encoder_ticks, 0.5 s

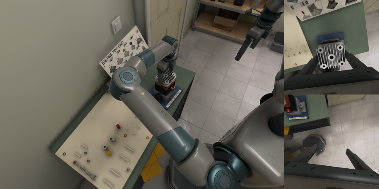R joints 159 -16 130 133 35 50 109, 354 -401 327, 0 0 -100, 0 -100 0, 128. L joints 108 10 -106 93 -72 77 90, 582 -33 192, 0 0 -100, 21 -98 0, 104. Torso joints 742. Base. Camera 168 412 988, 44 -27 -86, -62 -78 -6
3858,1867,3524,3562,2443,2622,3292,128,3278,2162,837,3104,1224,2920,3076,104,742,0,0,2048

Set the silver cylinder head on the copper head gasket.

3858,1867,3524,3562,2443,2622,3292,128,3270,2163,832,3106,1215,2912,3078,93,742,0,0,2048
